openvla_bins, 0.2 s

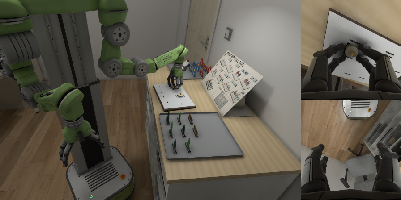R -263 201 683, -3 82 57, 80 -32 51, 126, tips 18 -74 147, 18 74 147, -18 74 147, -18 -74 147. L 170 -99 1256, -9 83 55, 56 50 -66, 32, tips 19 25 147, 18 -23 146, -18 -22 147, -18 22 146. Base. Camera 1524, 3 -82 -57

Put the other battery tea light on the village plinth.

128 128 128 128 128 128 255 128 128 128 128 128 128 128 128 128 128 128 128 129 118 121 128 128 128 64 128 128 128 128 129 128 128 128 128 128 128 128 128 128 128
